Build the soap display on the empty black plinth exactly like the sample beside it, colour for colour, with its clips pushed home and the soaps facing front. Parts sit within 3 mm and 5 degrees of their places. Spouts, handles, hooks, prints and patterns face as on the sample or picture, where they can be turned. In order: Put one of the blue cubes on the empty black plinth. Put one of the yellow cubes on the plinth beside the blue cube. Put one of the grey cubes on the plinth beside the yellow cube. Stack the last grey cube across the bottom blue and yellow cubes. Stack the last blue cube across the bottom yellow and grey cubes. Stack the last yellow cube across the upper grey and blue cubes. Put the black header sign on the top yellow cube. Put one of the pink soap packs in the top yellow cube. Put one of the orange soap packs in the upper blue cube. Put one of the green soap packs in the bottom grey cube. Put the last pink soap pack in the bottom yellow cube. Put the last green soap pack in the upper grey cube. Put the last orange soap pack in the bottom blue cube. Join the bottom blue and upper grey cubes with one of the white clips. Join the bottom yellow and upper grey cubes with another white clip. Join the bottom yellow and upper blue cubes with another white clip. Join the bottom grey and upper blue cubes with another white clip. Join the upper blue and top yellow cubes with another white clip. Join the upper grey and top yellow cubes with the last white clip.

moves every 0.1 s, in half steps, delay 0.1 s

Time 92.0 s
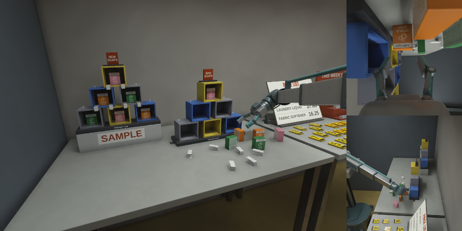C516 R593576463420557481524500403066e634538449

R505510504
R500504500500498500500
hold
hold
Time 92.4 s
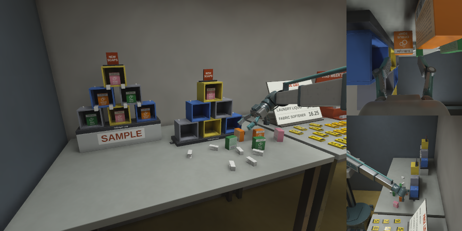C516 R595579464421557477528500404066e635540453

R494520500
R486542497
R481558495
R481558495
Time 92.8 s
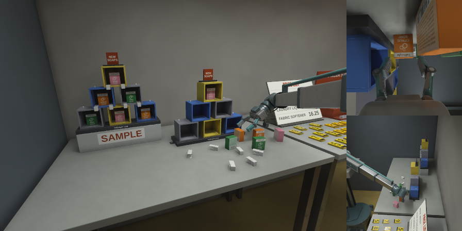C516 R593582464421557477528500404066e634543453

R486540497501500498500
hold
hold
R500500500500500500481
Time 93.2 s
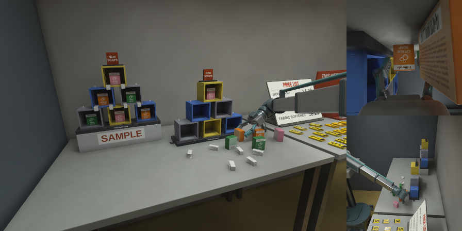C516 R591589463422557477528500404066e632549453

hold
hold
hold
hold
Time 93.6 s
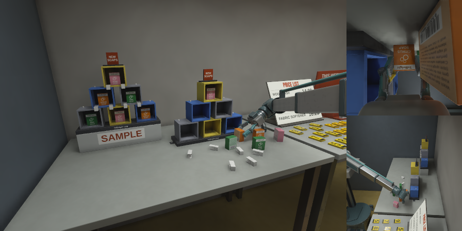C516 R591589463421557477528500404050e632549453

hold
R500500500500500500496
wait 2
R500472500500504500500
R497444501500512500500
R479428498500534500500
R458430492500558500500
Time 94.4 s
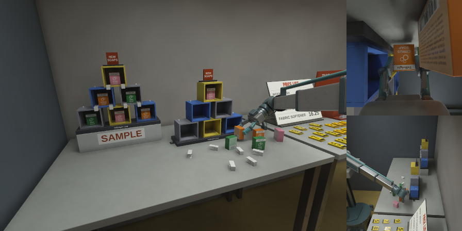C516 R591584464421557480525500403050e632546452

R432438482500574500500
R415444476502582501500
R404448472502584501500
R397450467502584501500
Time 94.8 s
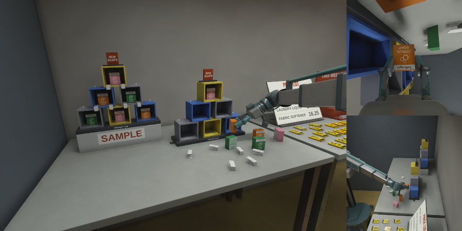C516 R580574461419558513485500401050e625536433

R393450465499584502500
R392452463499584502500
R395452462502584501500
R397454461502580501500
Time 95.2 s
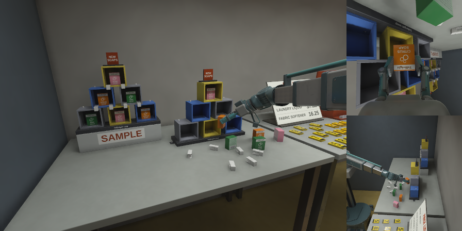C516 R562566456434558548441499419050e603528407

R410456466502570501500
R423462471502558501500
R434468477502550501500
R438472483503544503500
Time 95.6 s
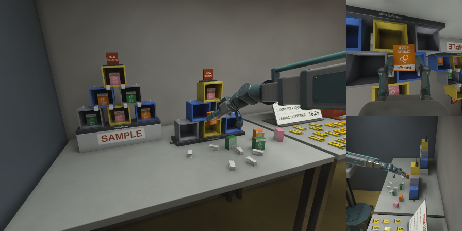C516 R548560450458559569414501448050e579522388

R440476500503540503500
R447482516503532503500
R465490519502520501500
hold
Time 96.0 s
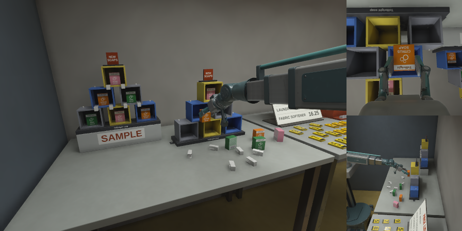C516 R538556451474557578405500468050e563519383

hold
hold
hold
R495500519
R488500543
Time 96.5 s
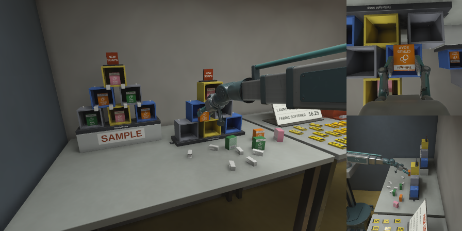C516 R537556452476557578405500470050e560519384

R481500566498502499500
R478500575
R479500565
R483500549
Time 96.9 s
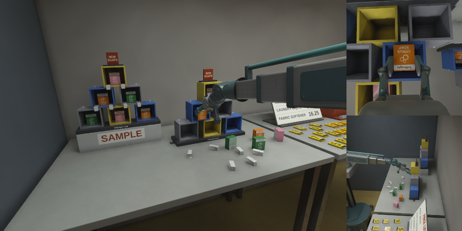C516 R535556460476558578404500471050e557519393

R491504529
R494506515
R498506506
hold
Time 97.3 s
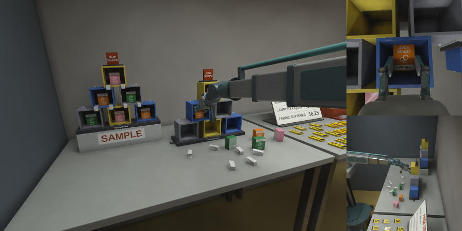C516 R533556467477558578404500471050e555520399

hold
R500502500500500500510
R500502500500500500505
hold
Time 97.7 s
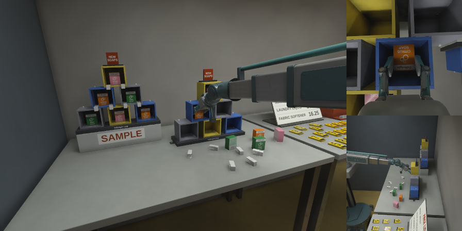C516 R533557467477558578404500471050e555520399

hold
hold
hold
R507498477
R516496453498500499500
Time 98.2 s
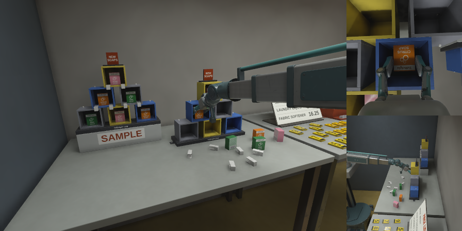C516 R533557467477558578404500471055e555520399

R528498421492498499500
R539502404484498496500
R549516405468494490500
R558530415451490483500
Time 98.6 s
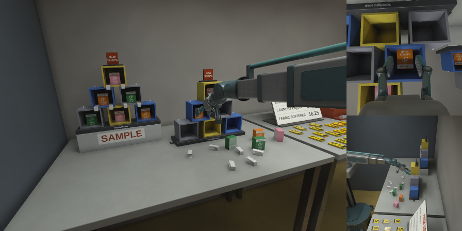C516 R537557454477562575404500470055e558518390

R568544434438488478500
R580554449433486474500
R591560464431488473500
R599564476432488472511
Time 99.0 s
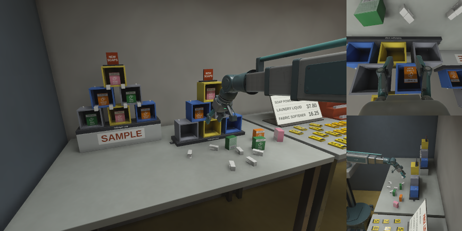C516 R549564443482585549407500464055e565513390

R598558484432486470500
R591546486434484470500
R571540489447486475500
R549536491462490481500
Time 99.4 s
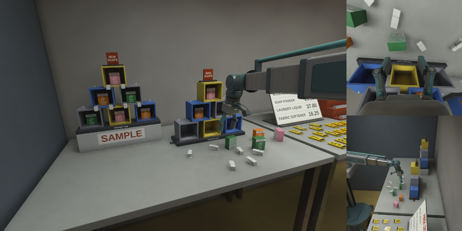C516 R564573440494599513410500457066e572514406

R526528495479494488500
hold
hold
R500500500498500499500
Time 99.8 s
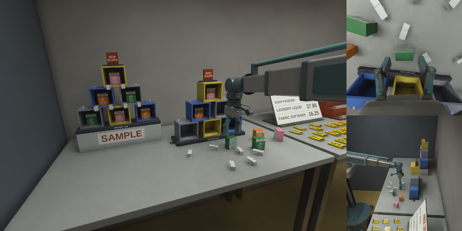C516 R569577439500600500412500453066e574517414

hold
hold
hold
R499522502500504500500
R497544501500506500500
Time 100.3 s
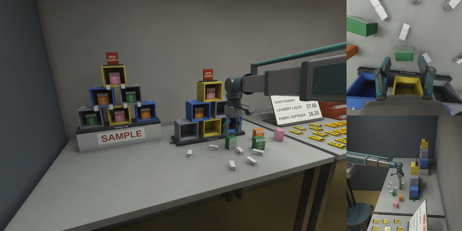C516 R569577439500600500411500453066e574517415

R497560501
R498558499
R498540499
hold
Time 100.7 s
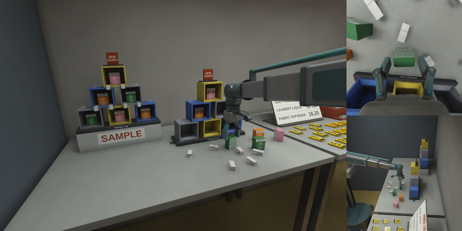C516 R568585439500600500410500456066e573524415

hold
R500502500500500500481
hold
hold
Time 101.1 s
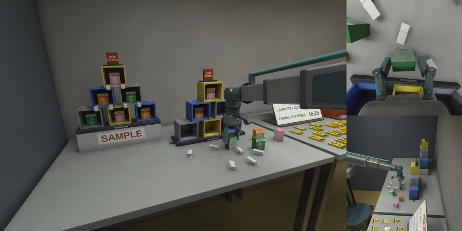C516 R568588439500600500410500456066e573526415

hold
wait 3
R500500500500500500496
hold
hold
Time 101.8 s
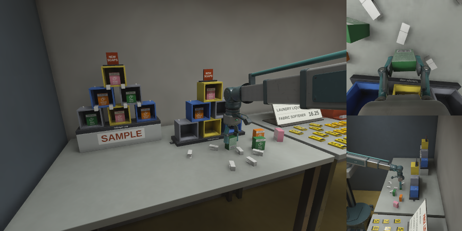C516 R568588439500600500410500456050e573526415

hold
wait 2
R499476502500494500500
R498456506500484500500
R496458511500462500500
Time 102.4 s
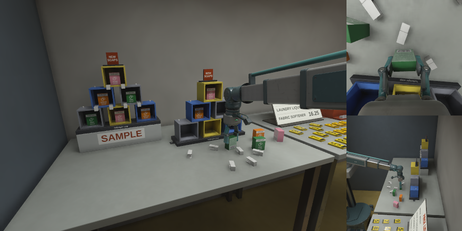C516 R568587439500600500411500455050e573526415

R494480515500442500500
R494498517500428500500
R492504514500420500500
R494504510500418500500
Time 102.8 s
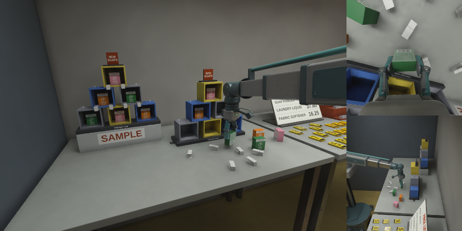C516 R567582441500600500426500433050e572522417

R493504506500418500500
R494504504500418500500
R495504502502418501500
R497502503502418501500
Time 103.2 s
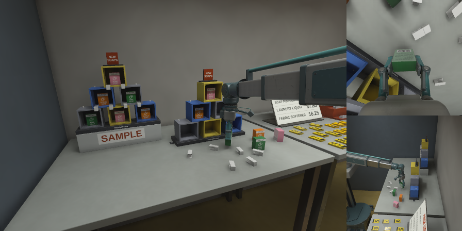C516 R566583442500600499465500406050e571522419

R496500505500418500500
R495498507500418500500
R496494509500418500500
R496486516500418500500
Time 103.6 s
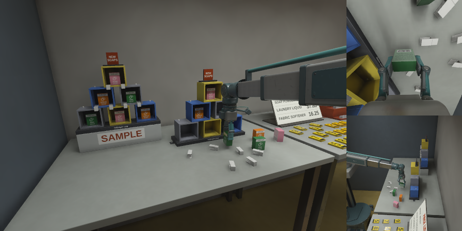C516 R565583443500600500511500401050e571523419

R496484522500422500500
R497498525500436500500
R498518521500456500500
R499522515500476500500
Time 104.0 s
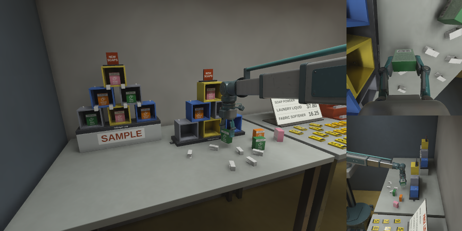C516 R565582446500600500553500415050e570521422

hold
hold
hold
hold
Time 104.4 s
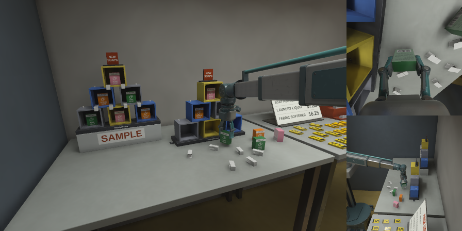C516 R565584448500600500562500421050e570524424

R500508500500498500500
R502516501
R502522501
R502520501
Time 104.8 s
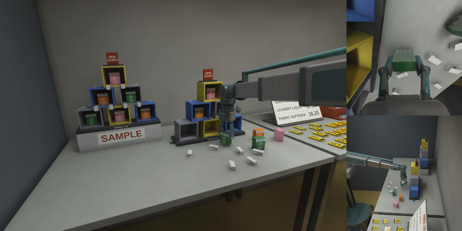C516 R565586448500600500562500422050e570524424

R500514500
hold
hold
R500502500500500500517
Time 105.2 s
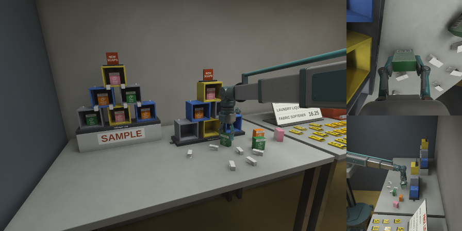C516 R565588448500600500562500422050e570527424

hold
hold
hold
hold
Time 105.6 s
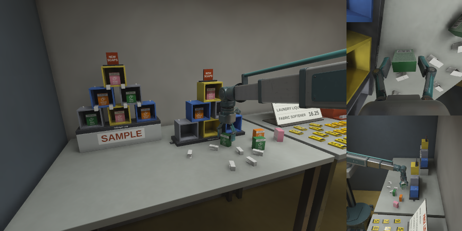C516 R565588448500600500562500422067e570527424

hold
R500474500
R498448499500506500500
R497438497498526506500
R495448496493548512500
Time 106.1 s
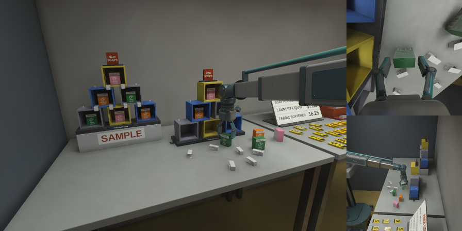C516 R565583448500600500561500421067e570524424

R495462496491564518500
R494472498490570522500
R493476495491574522500
R495476496495574524500
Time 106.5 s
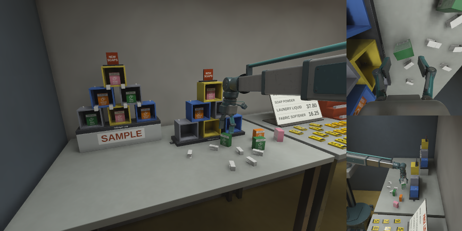C516 R564577447490599497530500405067e574518425

R494478498497576525500
R493478497501574526500
R493480497503576525500
R494480498506576524500
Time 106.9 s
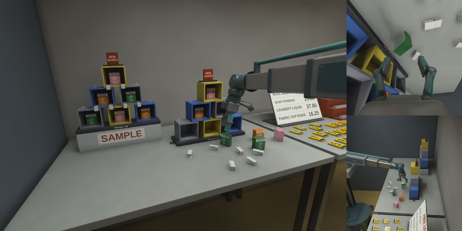C516 R563573447476597504487500401067e580515421

R494482498508576523500
R494484498509574521500
R493488495511574521500
R493494495514574518500
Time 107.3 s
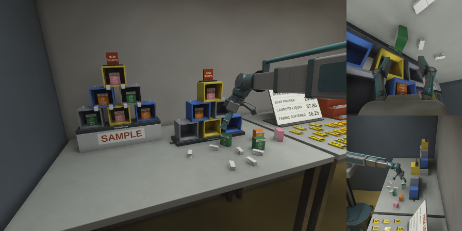C516 R562570447469593520446500416067e583514412

R495504492517576517500
R495512490518576515500
R494520487518576513500
R494524487520576510500
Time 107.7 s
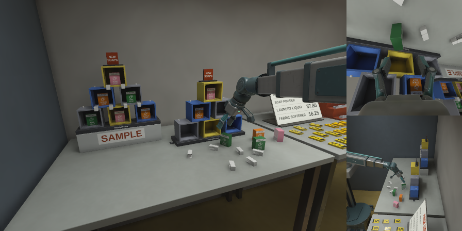C516 R561571445474587542416500446067e581517399

R494522489521576508500
R494518493521576506500
R495510496524576505500
R496508499523576502500
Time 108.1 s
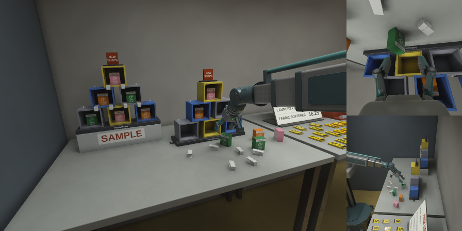C516 R560574444493581559401501487067e572523388

R496504499524576499500
R497500501525576497500
R497500501526576493500
R497498501525576490500
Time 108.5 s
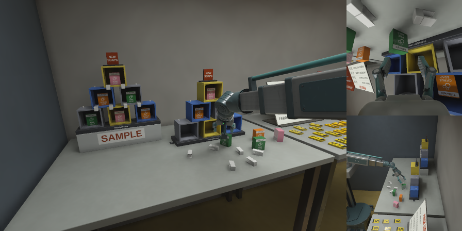C516 R559575443521572566405500530067e559528383

R498498499524576488500
R498500499520574486500
R498512499516562487500
R498522499512546490500
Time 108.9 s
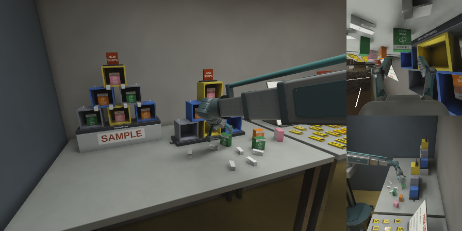C516 R559575443553561559425500567067e542533388

R501522498507526494500
hold
R501504498500504500500
R498502499
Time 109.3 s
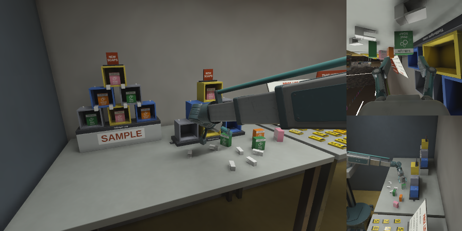C516 R559578443563557552437500577067e535539393

hold
hold
R500500500
R502504501
R507520505
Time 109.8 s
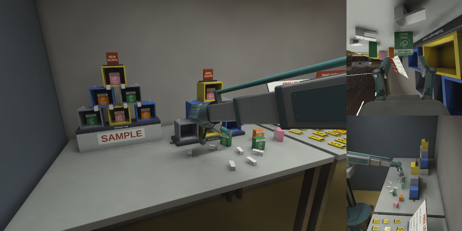C516 R559579443564557552437500578067e535539393

R512540509
R517554513
R516558515
R511540511
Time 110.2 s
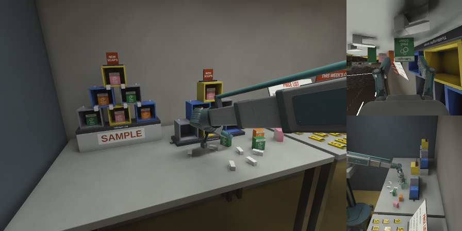C516 R561585445564557552437500578067e536543394

hold
R502506501
R500502500500500500480
hold
